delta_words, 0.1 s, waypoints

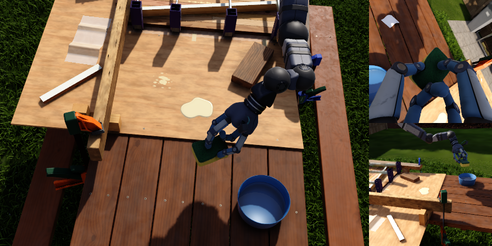R 115 1092 627, -60 68 -41, -46 13 88, 42, tips 0 -28 148, 31 0 147, 0 29 149, 21 0 94. Base. Camera 1381, 2 84 54, 100 -2 0

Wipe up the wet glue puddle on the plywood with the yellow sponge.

R right 0 tipaway 0 close 14t500505499i500500500m501492498r500500500 B500506500
